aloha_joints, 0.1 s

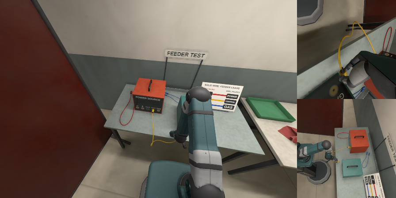R joints -6 57 135 -47 -102, 459 5 881, 62 -53 -58, 13 80 -59, 7, tips 16 31 124, 17 60 126, 7 45 63. Torso joints 797. Base. Camera 18 189 1749, 67 13 -73, 19 -98 0
[-0.102, 1.001, 2.350, -0.826, -1.780, 0.07, 0.016, 0.031, 0.124, 0.017, 0.060, 0.126, 0.007, 0.045, 0.063, 0.797, 0.000, 0.000, 0.000]

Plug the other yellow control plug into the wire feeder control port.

[0.045, 0.987, 2.339, -0.733, -2.053, 0.00, 0.019, 0.061, 0.110, 0.021, 0.028, 0.110, 0.007, 0.045, 0.063, 0.797, 0.000, 0.000, 0.000]
